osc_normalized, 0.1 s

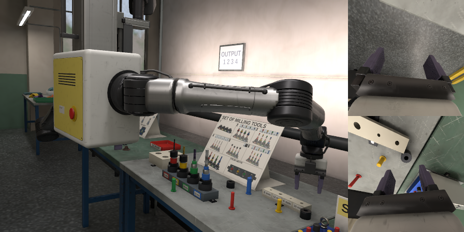R 560 -457 111, 0 0 -100, 44 -90 0, 58. L 256 369 118, 0 0 -100, 0 -100 0, 94. Base. Camera -395 -918 458, 62 78 -13, 78 -62 4

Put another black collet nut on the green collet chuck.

[0.003, -0.006, -0.080, -0.003, -0.005, 0.034, -0.23, 0.000, 0.000, 0.000, 0.000, 0.000, 0.000, -1.00, 0.000, 0.000, 0.000]
